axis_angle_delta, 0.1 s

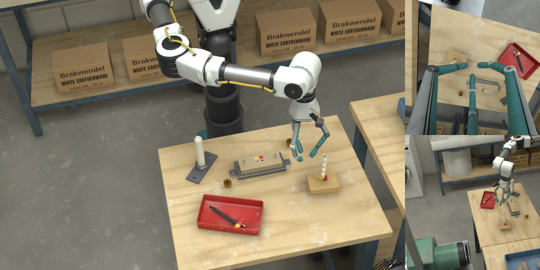R 644 81 188, 15 -1 -99, -37 -93 -4, 28, tips 0 -20 199, 18 10 199, -17 10 199. Camera 1693 -390 1519, -67 12 -73, 26 96 -8

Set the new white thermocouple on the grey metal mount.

position: -0.4 5.1 0.0; rotation: 0.09 0.41 -0.91 14.8; gripper: 2.7; thumb: 0.0 0.0 0.0; index: 0.0 0.0 0.0; middle: 0.0 0.0 0.0
